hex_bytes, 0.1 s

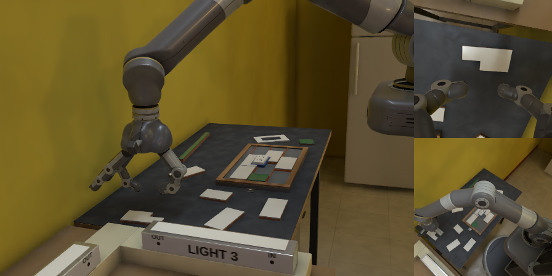R -151 403 933, -3 100 1, -97 -4 25, 45, tips 0 -35 158, 30 125 156, 0 33 160, -30 125 157. Base. Camera 462, -1 29 96, 100 5 0

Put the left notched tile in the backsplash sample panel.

8148098008007EBA00B46800800800800800800800800800800800800800800800
